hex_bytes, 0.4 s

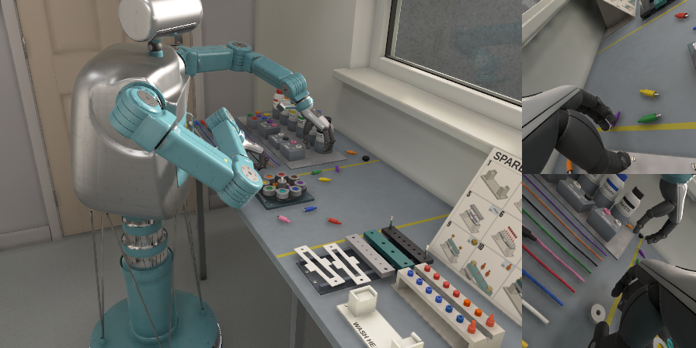R -24 700 1398, 0 100 0, 91 0 42, 27, tips 16 18 106, 16 76 107, 6 44 74. L 196 652 1503, 0 100 0, -87 0 50, 44, tips 15 -17 124, 24 -76 126, 7 -76 126. Base. Camera 725, 1 45 89, 100 -1 0

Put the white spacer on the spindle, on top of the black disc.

7FB80F88C800800800BAF8028187F680080080080080080080080080080080080089C800800800800800800800800800800800800
